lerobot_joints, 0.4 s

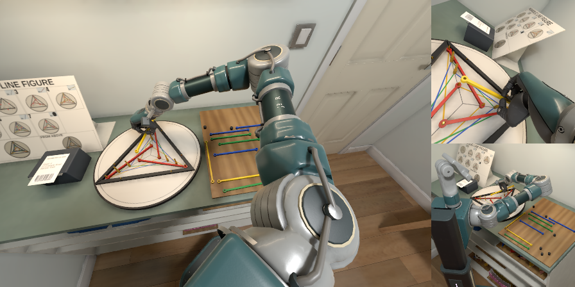R joints 103 52 -117 99 85 -30 16, 609 -142 66, 8 7 -99, 81 57 10, 0, tips 17 37 106, 19 53 108, 6 44 66, -10 40 59, -20 38 54. Torso joints 623. Base. Head -45 51. Camera 108 -57 518, 44 -44 -78, -71 -71 0
{"j1.pos": 103.3, "j2.pos": 52.0, "j3.pos": -117.1, "j4.pos": 98.6, "j5.pos": 85.0, "j6.pos": -30.2, "j7.pos": 16.2, "grip.pos": 0, "thumb_x.pos": 17.4, "thumb_y.pos": 36.6, "thumb_z.pos": 106.1, "index_x.pos": 19.5, "index_y.pos": 53.0, "index_z.pos": 108.2, "middle_x.pos": 6.2, "middle_y.pos": 44.0, "middle_z.pos": 65.9, "ring_x.pos": -9.7, "ring_y.pos": 40.2, "ring_z.pos": 59.3, "little_x.pos": -20.5, "little_y.pos": 37.8, "little_z.pos": 54.2, "t1.pos": 622.6, "forward.pos": 0.0, "left.pos": 0.0, "turn_left.pos": 0.0, "pan.pos": -44.9, "tilt.pos": 51.1}

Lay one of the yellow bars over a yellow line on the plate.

{"j1.pos": 102.1, "j2.pos": 50.2, "j3.pos": -116.4, "j4.pos": 96.9, "j5.pos": 88.1, "j6.pos": -29.5, "j7.pos": 12.0, "grip.pos": 0, "thumb_x.pos": 19.5, "thumb_y.pos": 53.8, "thumb_z.pos": 95.3, "index_x.pos": 22.3, "index_y.pos": 36.7, "index_z.pos": 96.2, "middle_x.pos": 6.2, "middle_y.pos": 44.0, "middle_z.pos": 66.7, "ring_x.pos": -9.8, "ring_y.pos": 40.5, "ring_z.pos": 58.9, "little_x.pos": -19.9, "little_y.pos": 37.7, "little_z.pos": 54.2, "t1.pos": 622.4, "forward.pos": -0.1, "left.pos": 0.1, "turn_left.pos": 0.0, "pan.pos": -44.8, "tilt.pos": 51.1}
